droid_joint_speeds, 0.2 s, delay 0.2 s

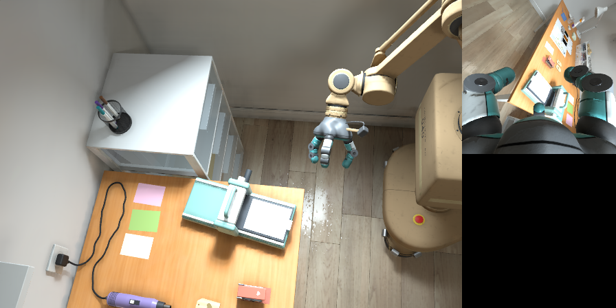R joints 2 32 157 63 88 -19, 471 181 255, 7 89 -45, 95 8 31, 82, tips 0 -50 119, 45 26 120, -45 26 120. Torso joints 99. Camera 491 649 1419, 20 -36 -91, -98 -15 -16

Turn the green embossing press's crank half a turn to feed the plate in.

[0.11, 0.57, -0.07, -0.17, -0.04, -0.62, 0.52, 0.000, -0.005, 0.000, 0.007, 0.008, 0.001, -0.007, 0.008, 0.001, 0.000]
